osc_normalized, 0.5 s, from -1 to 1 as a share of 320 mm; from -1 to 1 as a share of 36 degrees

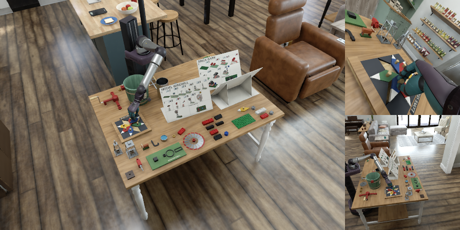R 480 -543 65, 4 -21 -98, 15 -96 21, 6, tips 15 35 125, 24 56 126, 6 56 126, -9 41 64, -22 39 57. Base. Camera 1701 -1330 1556, -49 49 -72, 75 66 -5

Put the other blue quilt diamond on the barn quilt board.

[-0.001, 0.020, -0.039, 0.096, 0.007, 0.000, 1.00, 0.000, 0.000, 0.000, 0.000, 0.000, 0.000, 0.000, 0.000, 0.000, 0.000, 0.000, 0.000, 0.000, 0.000, 0.000, 0.000, 0.000, 0.000]
